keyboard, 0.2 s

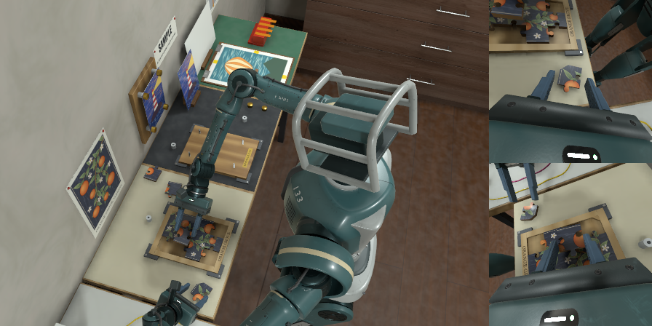R -166 1330 647, -27 67 -70, -93 1 36, 48. L -124 1350 446, 42 66 62, 83 0 -56, 58. Base. Camera 1391, 1 83 56, 100 -2 0

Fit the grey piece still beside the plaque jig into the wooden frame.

R> a10 f16 s17 q3 x8
